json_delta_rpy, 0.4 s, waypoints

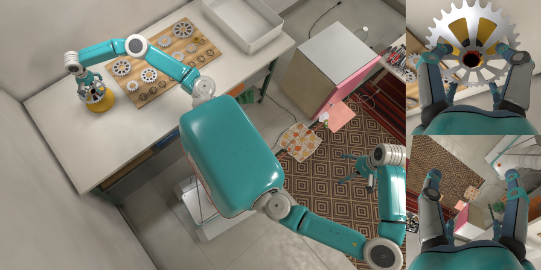R 375 -304 283, 0 0 -100, 0 100 0, 126, tips 0 -73 123, 72 0 123, 0 72 123, -72 0 123. L -363 655 118, 1 3 -100, -92 -39 -2, 101, tips 0 56 123, 53 0 123, 0 -58 123, -58 0 123. Base. Camera -237 -268 1332, 17 33 -93, 87 -49 -1

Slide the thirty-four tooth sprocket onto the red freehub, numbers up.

{"right": {"position": {"x": 0.8, "y": 0.5, "z": -0.6}, "rotation": {"roll": -0.1, "pitch": 0.1, "yaw": 0.1}, "ring": {"ring_x": 0.1, "ring_y": 0.0, "ring_z": 0.0}}, "left": {"position": {"x": 3.7, "y": 2.5, "z": -4.0}, "rotation": {"roll": 9.5, "pitch": -3.2, "yaw": -0.7}, "grip": 0.68, "thumb": {"thumb_x": 0.0, "thumb_y": -1.8, "thumb_z": 0.1}, "index": {"index_x": -3.9, "index_y": 0.0, "index_z": 0.3}, "middle": {"middle_x": 0.0, "middle_y": 6.8, "middle_z": 0.4}, "ring": {"ring_x": 7.0, "ring_y": 0.0, "ring_z": 0.7}}, "base": {"forward": -0.5, "left": 0.0, "turn_left": 0.0}}
